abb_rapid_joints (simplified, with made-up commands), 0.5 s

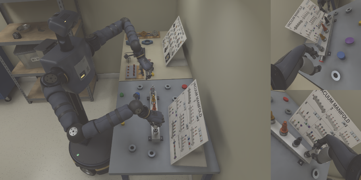R joints 69 37 -63 87 64 -66 13, 644 -147 136, 0 0 -100, 85 53 0, 11, tips 16 32 124, 24 58 125, 6 59 125, -10 42 56, -22 42 51. L joints 96 72 -100 129 69 -54 35, 458 219 154, 0 0 -100, -87 49 0, 32, tips 15 -23 124, 24 -70 126, 7 -70 125, -10 -40 66, -22 -39 60. Torso joints 712. Base. Camera 833 -791 1062, -30 65 -69, 93 35 -7
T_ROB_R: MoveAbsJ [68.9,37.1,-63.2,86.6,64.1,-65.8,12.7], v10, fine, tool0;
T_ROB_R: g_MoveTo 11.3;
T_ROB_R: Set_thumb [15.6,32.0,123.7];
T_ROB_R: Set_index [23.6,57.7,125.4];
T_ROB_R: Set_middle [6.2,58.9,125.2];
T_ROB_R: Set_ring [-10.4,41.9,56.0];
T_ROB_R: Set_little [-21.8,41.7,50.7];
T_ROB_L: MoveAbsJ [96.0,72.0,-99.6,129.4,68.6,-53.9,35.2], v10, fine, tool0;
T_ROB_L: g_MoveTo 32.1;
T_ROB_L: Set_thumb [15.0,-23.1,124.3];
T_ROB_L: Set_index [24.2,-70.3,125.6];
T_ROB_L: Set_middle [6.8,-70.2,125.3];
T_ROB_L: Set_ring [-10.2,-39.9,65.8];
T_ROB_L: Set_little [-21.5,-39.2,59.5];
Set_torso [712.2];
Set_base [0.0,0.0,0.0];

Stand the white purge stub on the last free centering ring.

T_ROB_R: MoveAbsJ [65.7,38.2,-63.2,87.6,61.8,-61.8,12.8], v50, fine, tool0;
T_ROB_R: g_MoveTo 0.0;
T_ROB_R: Set_thumb [17.2,47.2,118.5];
T_ROB_R: Set_index [22.3,49.7,122.4];
T_ROB_R: Set_middle [5.6,52.0,121.6];
T_ROB_R: Set_ring [-10.2,41.7,56.6];
T_ROB_R: Set_little [-21.3,41.7,50.5];
T_ROB_L: MoveAbsJ [96.0,72.0,-99.6,129.4,68.7,-53.9,35.1], v10, fine, tool0;
T_ROB_L: g_MoveTo 32.3;
T_ROB_L: Set_thumb [15.0,-22.8,124.1];
T_ROB_L: Set_index [24.2,-70.3,125.5];
T_ROB_L: Set_ring [-10.3,-39.9,65.7];
T_ROB_L: Set_little [-20.8,-39.3,59.0];
